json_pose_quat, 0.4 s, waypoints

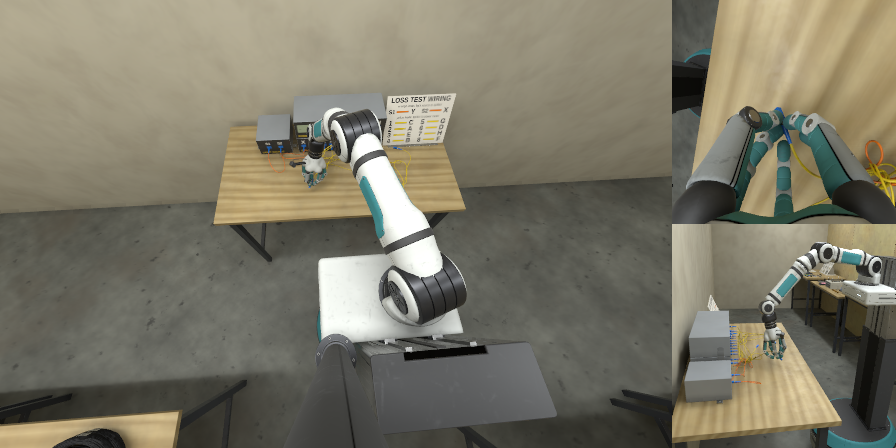R 634 248 61, -23 18 -96, 79 -54 -29, 31, tips 0 -16 147, 10 -1 147, 17 22 141, -16 22 141, -8 -1 147. Base. Camera 5 184 950, 41 -3 -91, -8 -100 0
{"arm": {"position": [0.634, 0.248, 0.061], "rotation": [0.136, -0.875, -0.461, 0.058], "gripper": 0.031, "thumb": [0.000, -0.016, 0.147], "index": [0.010, -0.001, 0.147], "middle": [0.017, 0.022, 0.141], "ring": [-0.016, 0.022, 0.141], "little": [-0.008, -0.001, 0.147]}, "base": [0.000, 0.000, 0.000]}

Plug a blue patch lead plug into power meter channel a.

{"arm": {"position": [0.645, 0.244, 0.087], "rotation": [0.099, -0.776, -0.622, -0.011], "gripper": 0.030, "thumb": [0.000, -0.014, 0.146], "index": [-0.003, 0.000, 0.140], "middle": [0.016, 0.022, 0.141], "little": [0.004, 0.000, 0.140]}}
